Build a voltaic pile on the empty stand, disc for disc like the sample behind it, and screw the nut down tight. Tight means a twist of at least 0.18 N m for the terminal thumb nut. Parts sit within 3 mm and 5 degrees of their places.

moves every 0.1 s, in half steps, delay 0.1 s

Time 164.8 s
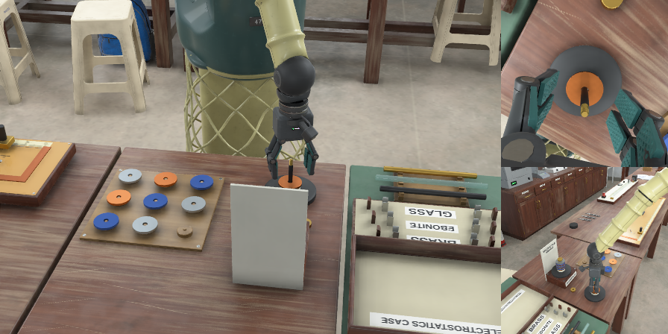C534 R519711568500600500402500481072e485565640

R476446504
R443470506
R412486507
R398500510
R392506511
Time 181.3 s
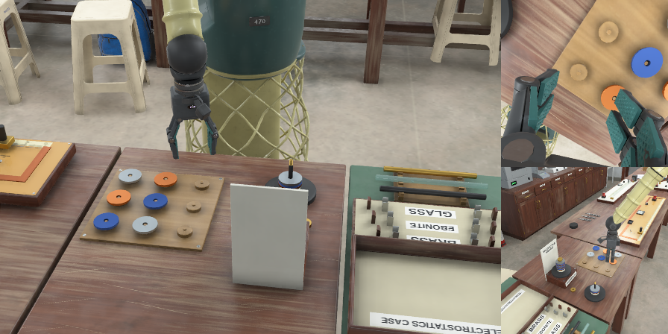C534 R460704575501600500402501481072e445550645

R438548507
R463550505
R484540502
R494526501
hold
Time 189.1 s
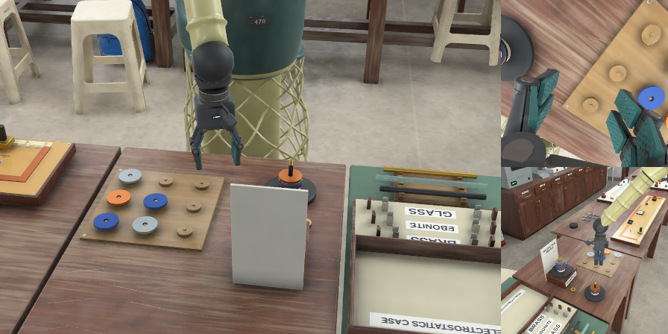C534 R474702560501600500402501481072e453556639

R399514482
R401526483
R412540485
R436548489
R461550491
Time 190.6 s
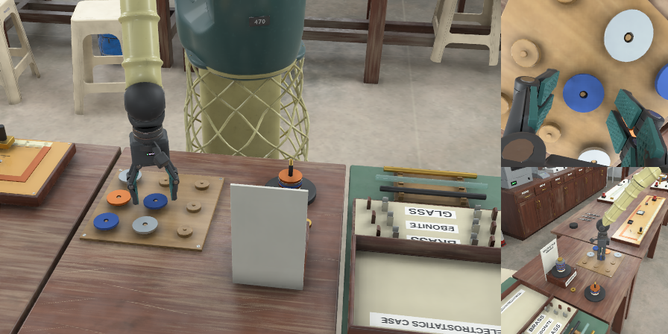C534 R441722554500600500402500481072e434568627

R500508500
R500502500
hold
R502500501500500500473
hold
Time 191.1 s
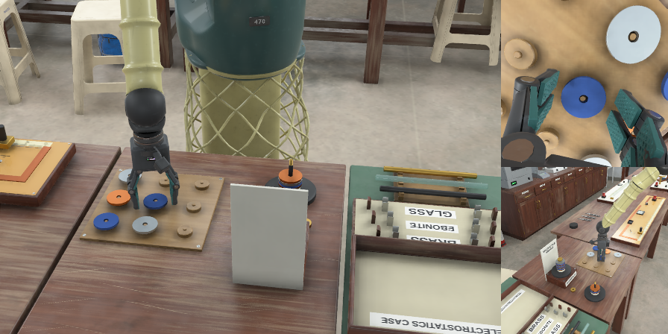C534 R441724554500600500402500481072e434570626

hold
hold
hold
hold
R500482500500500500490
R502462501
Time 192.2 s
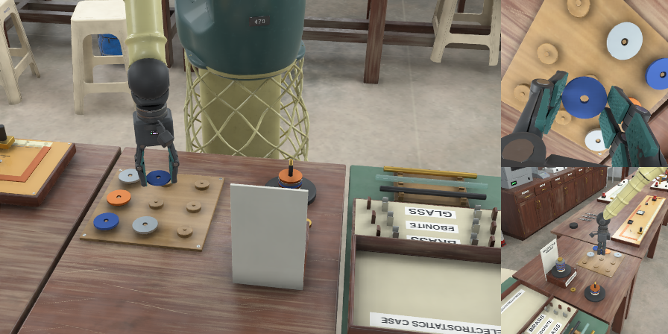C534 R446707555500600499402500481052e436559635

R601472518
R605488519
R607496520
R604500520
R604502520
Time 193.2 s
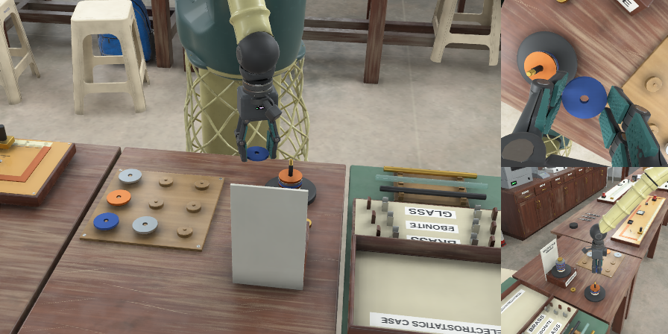C534 R499699565499600500402499481052e473556644

R571508516
R544512510
R521512504
R509508501
hold
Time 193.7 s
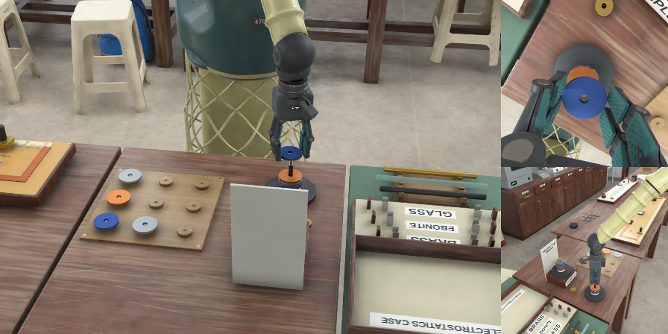C534 R518702568500600500402500481052e483559646

hold
hold
R498506499
R498512499
R500520500
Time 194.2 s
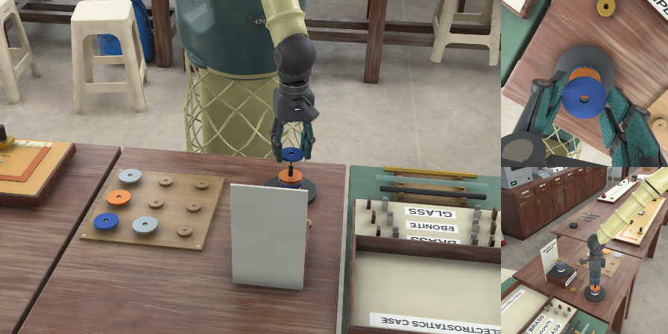C534 R519702568500600500402500481052e483559645

R500524500
R500534500
R500540500
R500538500
R500530500
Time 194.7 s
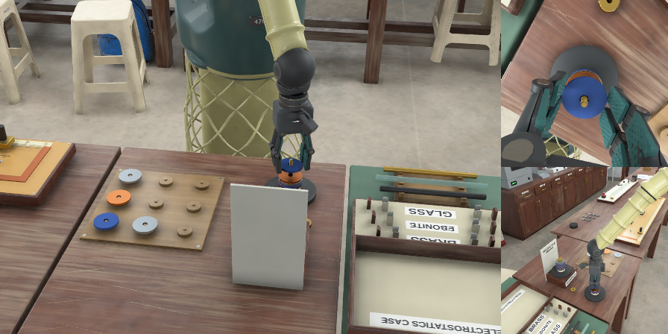C534 R519711568500600500402500481052e485564641

R499520502
R499510502500500500519
hold
hold
hold
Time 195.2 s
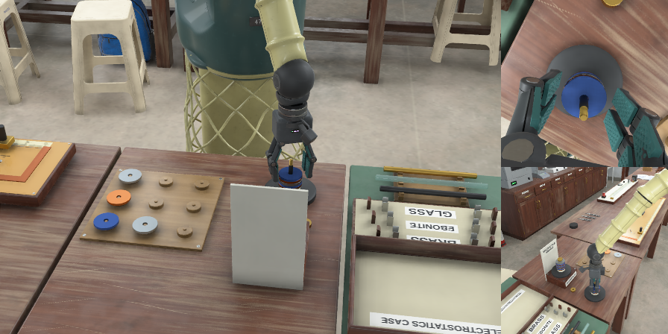C534 R518716568500600500402500481072e486566639

hold
hold
R502484501
R500468500
R500450500
R496442499
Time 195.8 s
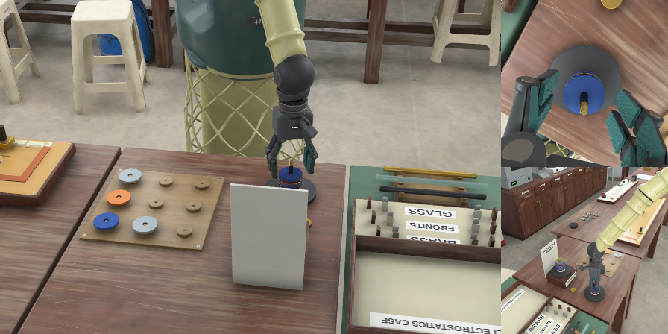C534 R518712568500600500402500481071e485564641

R474448488
R449466479
R427484466
R412496459
R406502457
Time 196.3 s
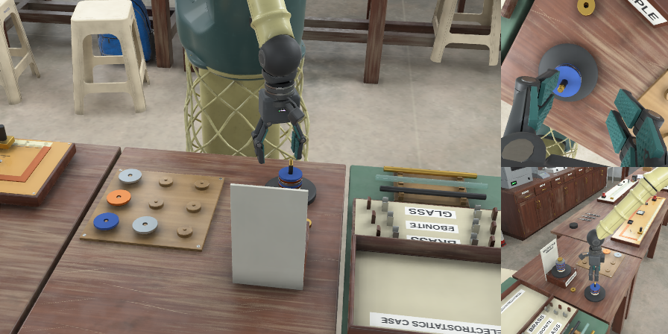C534 R509701564500600500402500481071e476558643

R408504459
R409504460
R408504459e437510476
R408504459e437512476
R405504459e440514478
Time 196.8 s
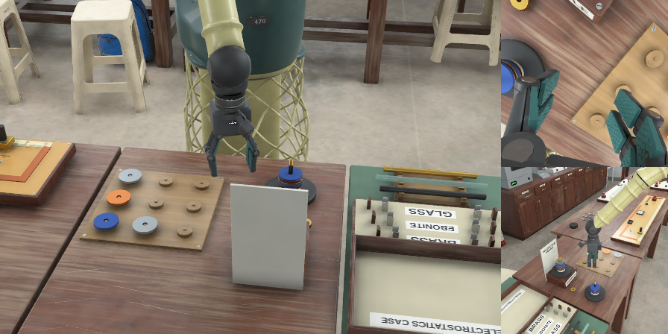C534 R483702552500600500402500480071e459561635

R405504459e442516479
R406506457e442518479
R409510460e445522478
R409516460e446526477
R415526461
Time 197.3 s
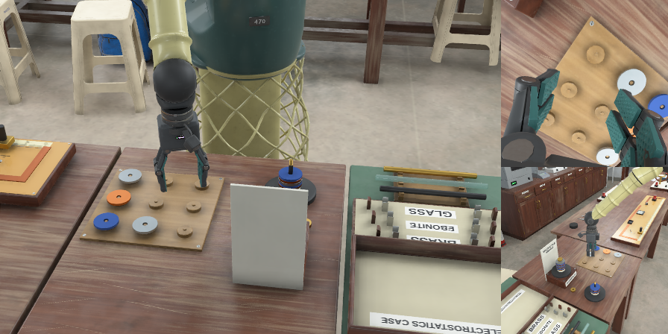C534 R457704541500600500402501481071e442566629

R424538467
R444548475
R467550485
R487538494
R498524499
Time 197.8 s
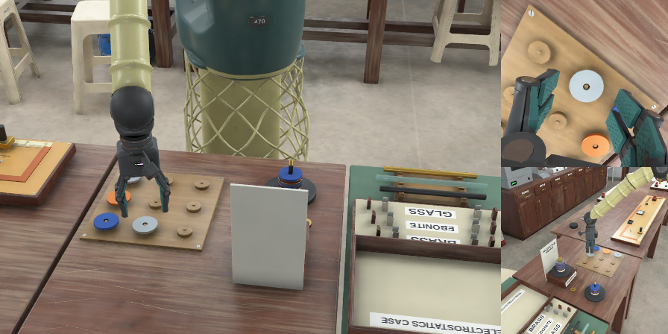C534 R439715532500600501402501480071e431576621

hold
R500502500
hold
hold
R503510502
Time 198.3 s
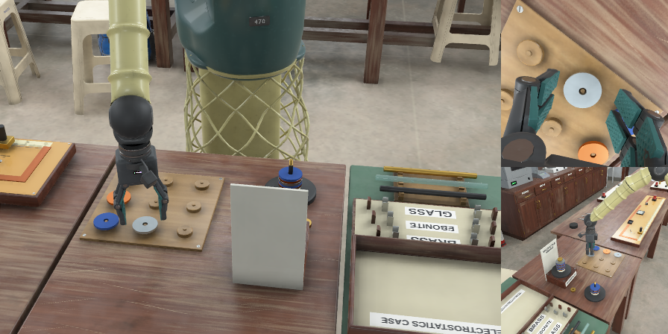C534 R438718532500600500402500481071e431578620

R502522504
R501526503
R502524501
R502516501
R502508501
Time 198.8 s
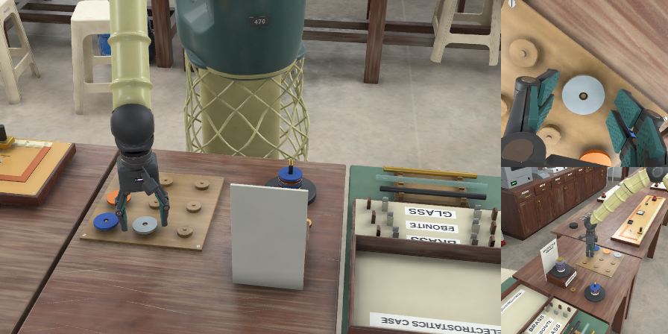C534 R438723533500600500402500481071e432581618

R500502500
hold
R500500500499500502473
hold
R502498501500500500500
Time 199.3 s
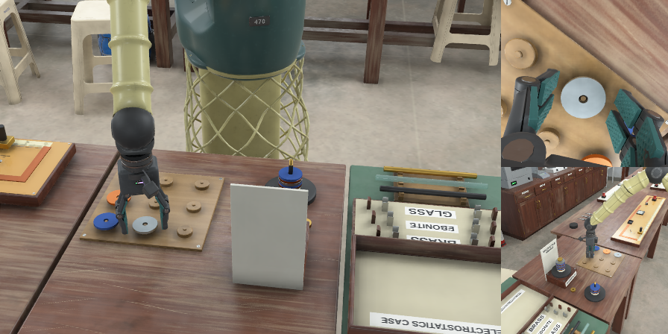C534 R438724532500600500402500481071e432581617

hold
hold
hold
hold
hold
R502484501
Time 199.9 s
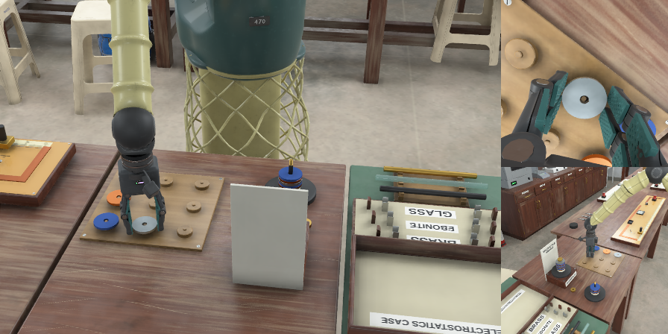C534 R438724533500600500402500481053e432581617

R502464501
R507434504
R518412509
R538412518
R560424525
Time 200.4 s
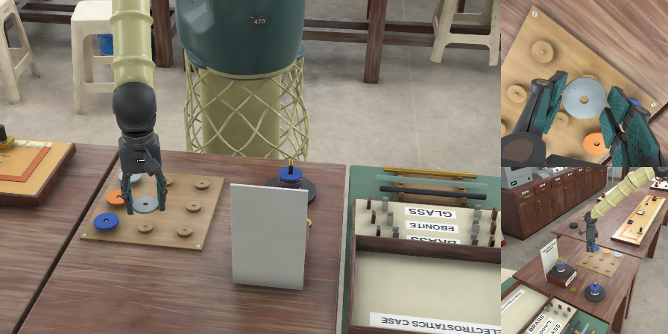C534 R441709534500600499402500481053e433573623

R578448534
R589470539
R594486543
R597494542
R599498543
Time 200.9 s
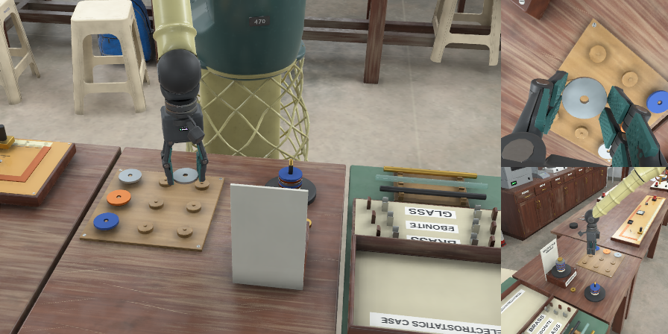C534 R464699544499600500402499481053e446562632

R599498543
R596500544
R596500544
R597500545
R596498544
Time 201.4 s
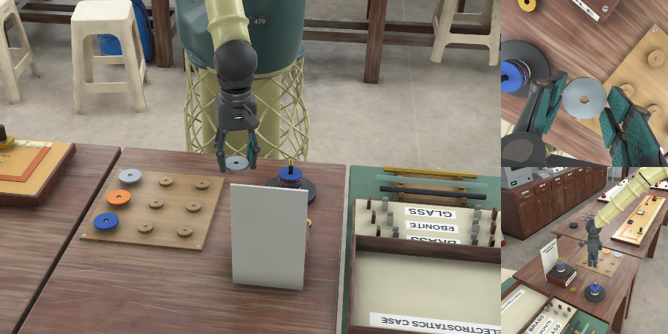C534 R491699556499600500402499481053e463559638

R594498543
R591500540
R580504535
R563508527
R538510518
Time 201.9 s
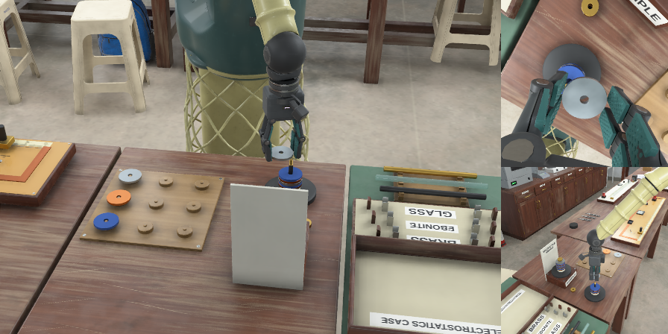C534 R514700567499600500402499481053e480558645

R521512509
R508508503
R502502501
hold
hold
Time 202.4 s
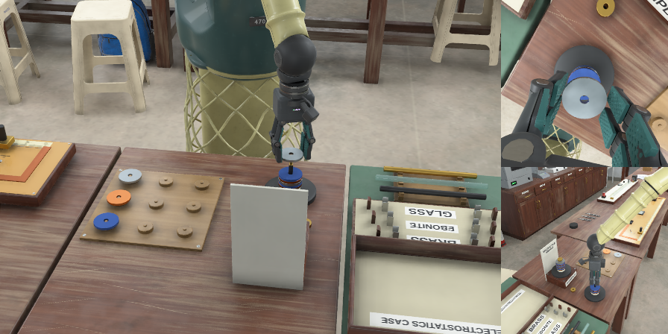C534 R519702568500600500402500481053e483559646

R500506500
R500514500
R500520500
R500522500
R500528500
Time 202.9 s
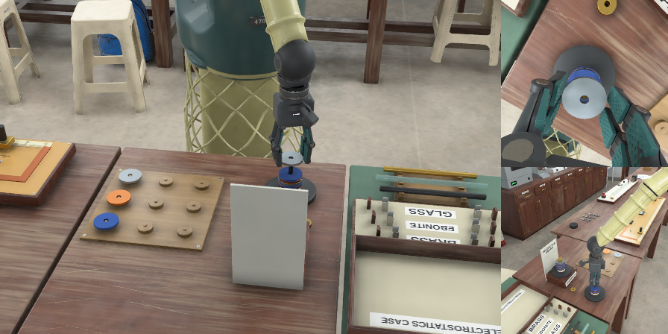C534 R519706568500600500402500481053e484560644

R500532500
R500532500
R500524500
R501514503
R499508502498500499519
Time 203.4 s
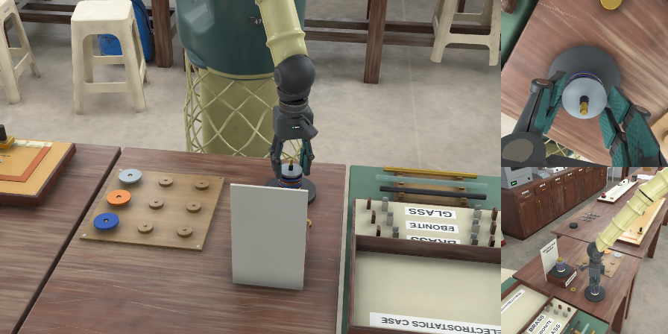C534 R519713568500600500402500481053e486565641

hold
R500500500
hold
hold
hold
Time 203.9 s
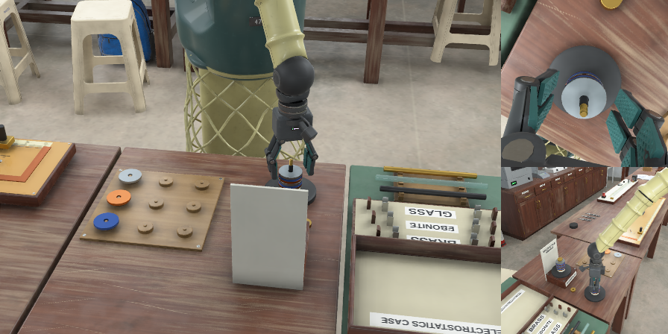C534 R519714568500600499402500481072e486565640

hold
R500482500
R500464500
R496450502
R486444500
R454456494
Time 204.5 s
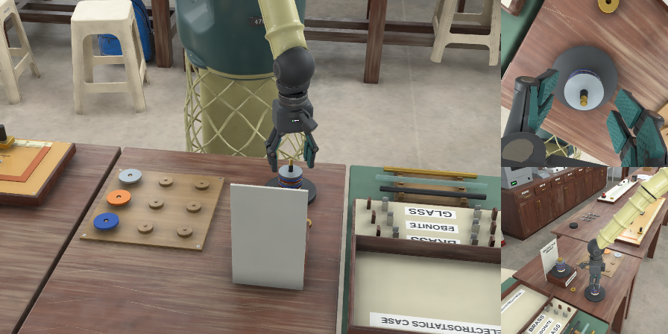C534 R518707568500600499402500481072e484561643

R422476492
R401492490
R391500488
R392504489502500501500
R391504488
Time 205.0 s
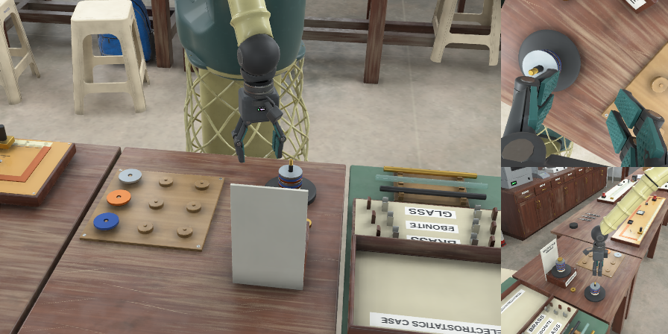C534 R497701566501600499402500481072e469555644

R392504489
R392502489
R391502488
R391504488
R392504489
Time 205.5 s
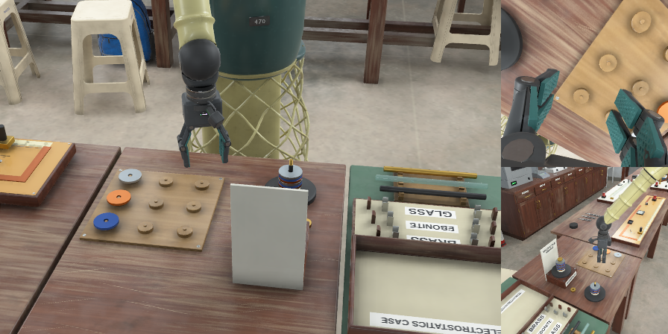C534 R467702563500600500402500481072e449554641

R392504489
R392506489
R394512490
R397524490
R404538490e434528481
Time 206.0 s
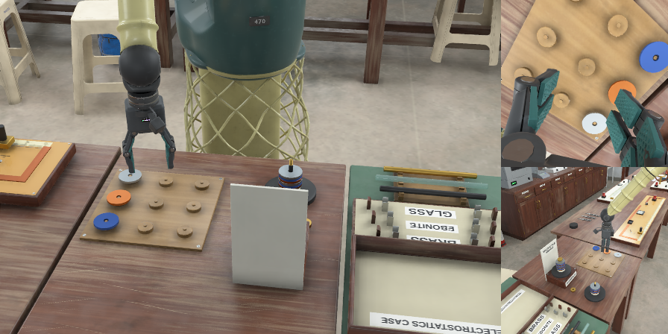C534 R437704560500600500402500480072e429556639

R426548492
R454552494
R479544498
R496526499
R502510501
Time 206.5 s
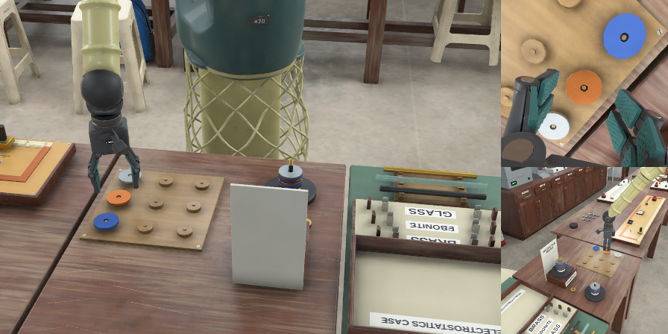C534 R420717558500600500402500481072e417564633

R502502501
hold
hold
R502510501
R503520499
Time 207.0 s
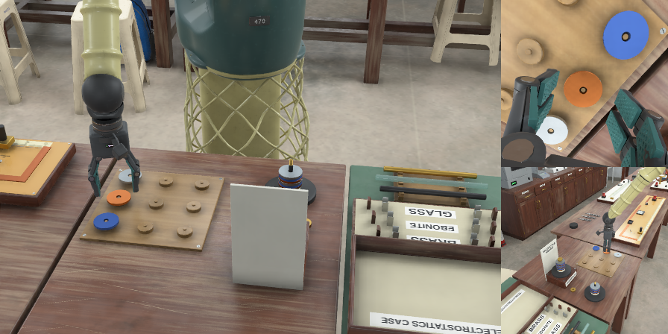C534 R420718558500600500402500481072e418565632

R501526498
R501524498
R503516499
R502508501
R502502501
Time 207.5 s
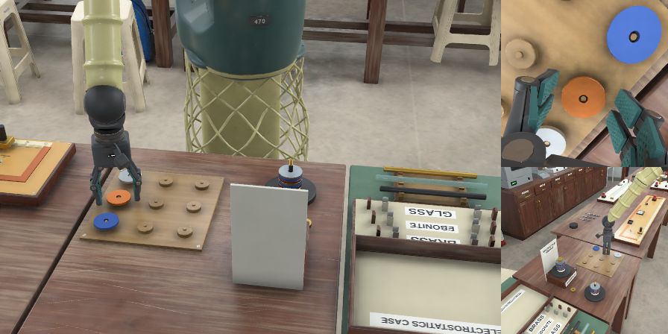C534 R420724557500600500402500481072e418569628

hold
R500498500500500500473
hold
hold
hold
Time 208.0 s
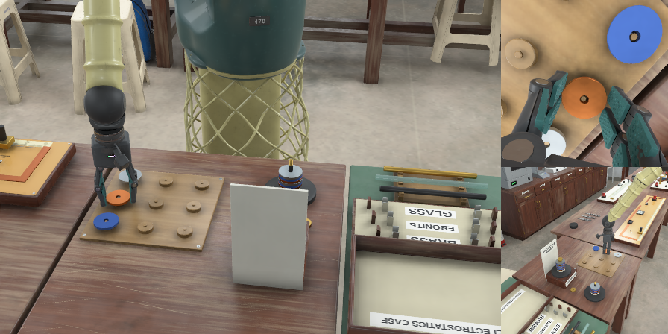C534 R420724557500600500402500481053e418569628

hold
hold
R502484501
R502464501
R509436501
R519414503
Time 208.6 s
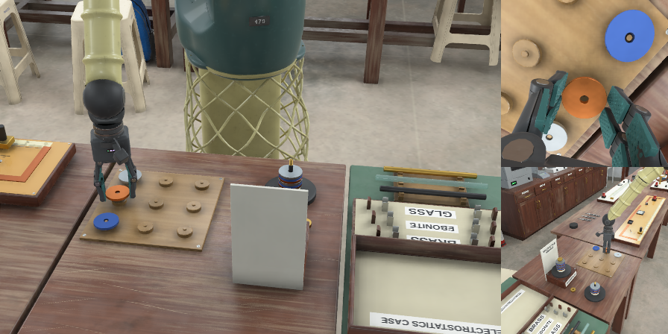C534 R420719557500600500402500481053e418567630

R542410506
R564424508
R584448510
R599470510
R603486510
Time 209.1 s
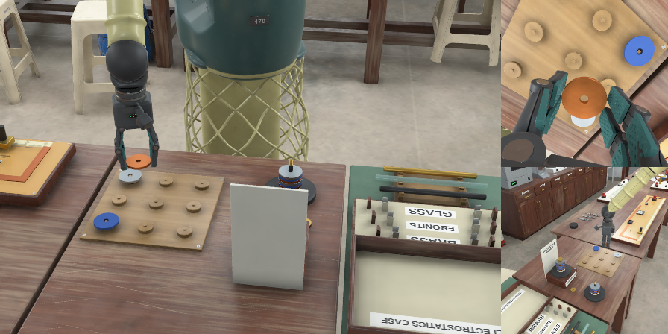C534 R436700559500600500402500481053e427555641

R605496511
R607500512
R605500511
R604498513
R605498511
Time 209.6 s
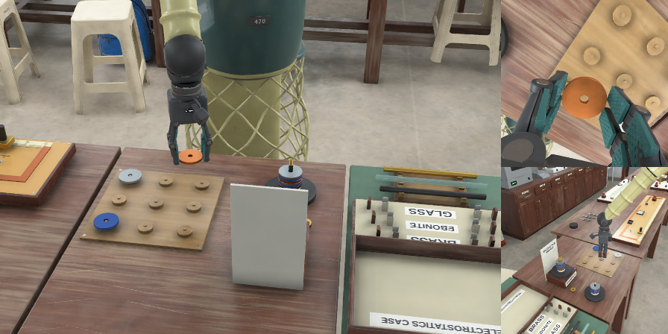C534 R465699562499600500402499481053e447553642

R605498511
R605498511
R604500513
R604500513
R604500513
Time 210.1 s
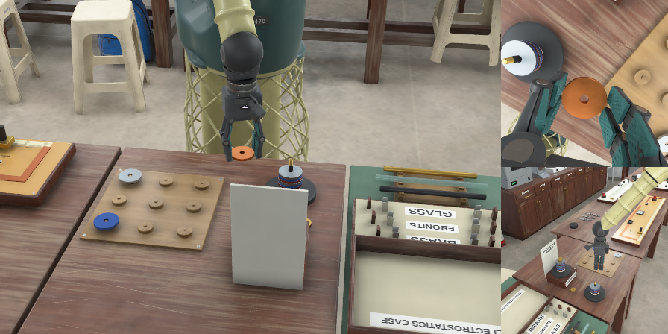C534 R494699566499600500402499481053e466554644

R600500511
R585502508
R567506508
R542510506
R522512503
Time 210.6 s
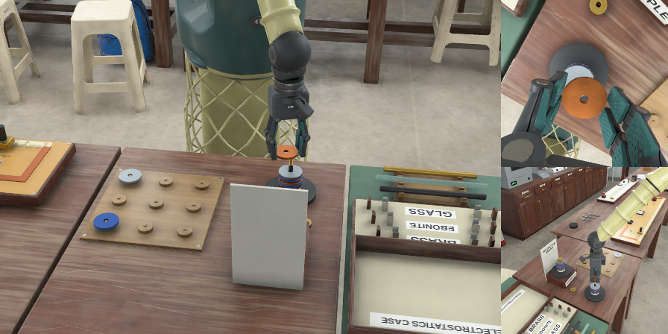C534 R517701568499600500402499481053e481558646

R507508500
hold
hold
hold
R502504501
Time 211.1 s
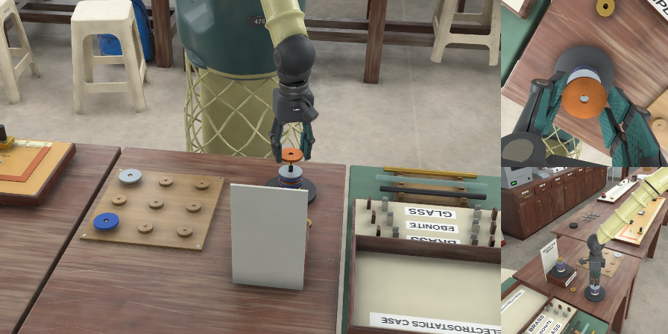C534 R518702568500600500402500481053e483559645

R502510501
R500518500
R500522500
R500526500
R500526500
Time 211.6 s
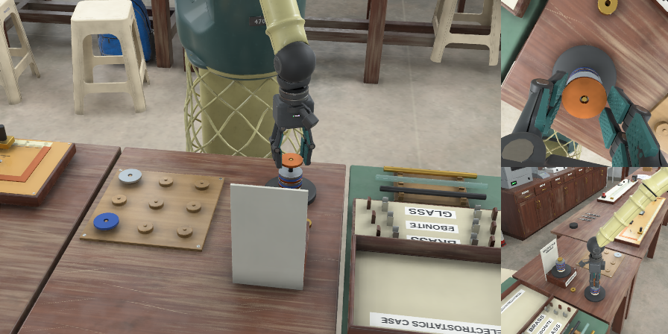C534 R519707568500600500402500481053e484561644

R500524500
R500518500
R500512500
R500508500500500500519
hold
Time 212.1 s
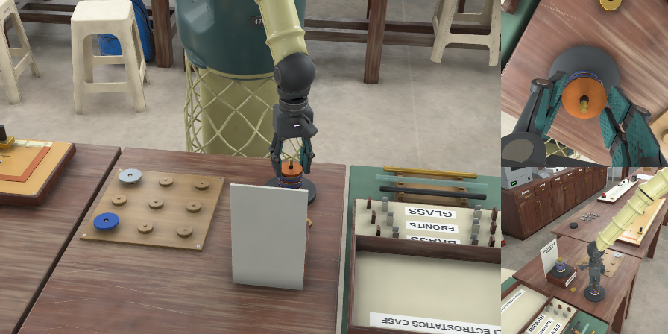C534 R519712568500600500402500481053e485564641

hold
R501498503
hold
hold
hold
R500484500
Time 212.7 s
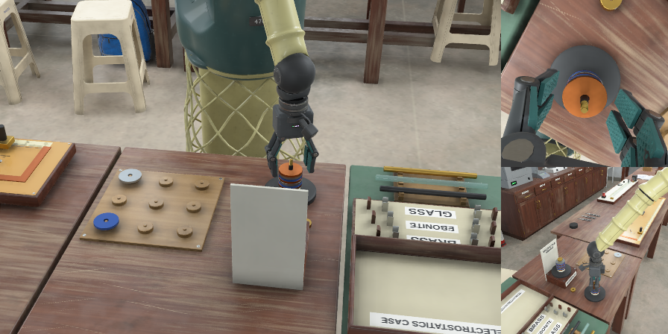C534 R519712568500600500402500481072e485564641

R500468500
R494454498
R482450495
R452462485
R423480476
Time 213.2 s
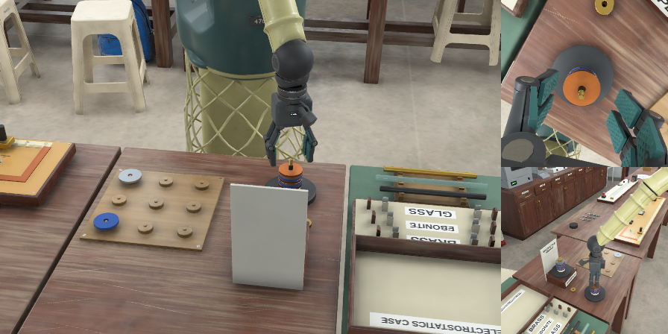C534 R518705568500600500402500481072e482560644

R407494470
R401502469500500500500
R401504469
R401504469
R401502469
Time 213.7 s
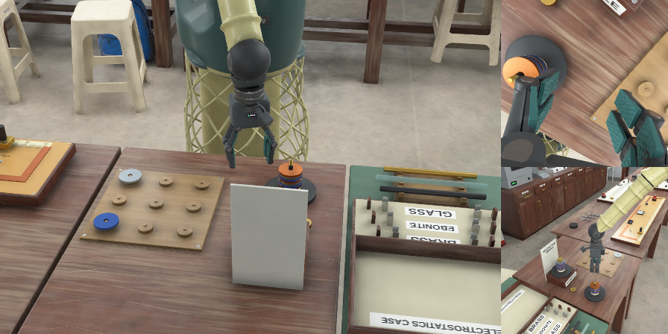C534 R492701560500600500402500481072e466558640

R401502469
R398502469
R400504470
R401504469
R399504467
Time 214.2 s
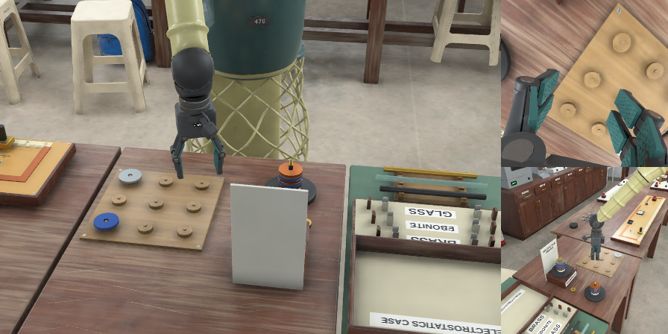C534 R465702551500600500402500480072e448559635

R399504467
R399504467
R403506470
R403512470
R406526472
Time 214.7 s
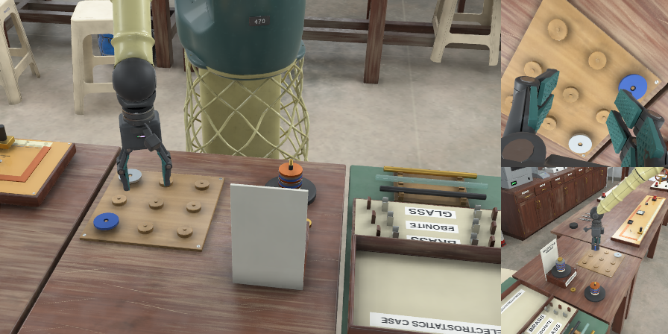C534 R437704542501600500402501480072e430564630

R417538474
R438548478
R463550488
R483538496
R496524499
